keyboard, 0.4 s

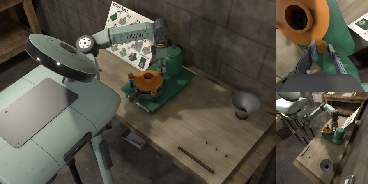R 65 1102 1236, -1 100 -1, -17 1 98, 35. Base. Camera 1285, -4 72 69, 100 5 0

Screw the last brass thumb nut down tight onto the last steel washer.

> q51
